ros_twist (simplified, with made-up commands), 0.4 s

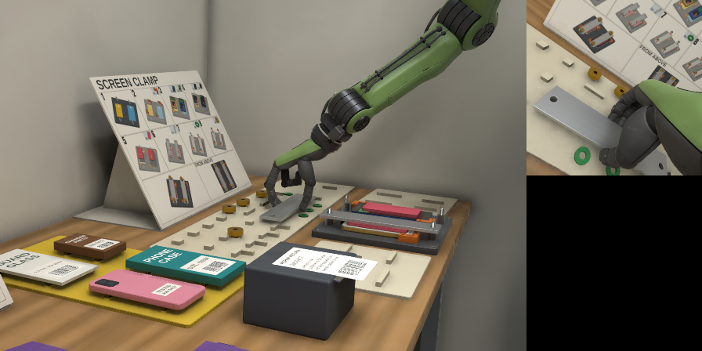R 287 -501 21, 2 1 -100, 71 -71 1, 39, tips 15 20 124, 24 74 125, 6 74 125, -10 41 61. Base. Camera 865 667 345, -40 -90 -20, -92 40 4

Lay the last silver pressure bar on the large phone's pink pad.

twist: {linear: {x: 0.000, y: -0.001, z: 0.029}, angular: {x: -0.02, y: 0.01, z: 0.00}}
gripper: {position: 0.024}
thumb: {thumb_x: 0.000, thumb_y: 0.000, thumb_z: 0.000}
index: {index_x: 0.000, index_y: 0.000, index_z: 0.000}
middle: {middle_x: 0.000, middle_y: 0.000, middle_z: 0.000}
ring: {ring_x: 0.000, ring_y: 0.000, ring_z: -0.004}
cmd_vel: {linear: {x: 0.000, y: 0.000}, angular: {z: 0.000}}
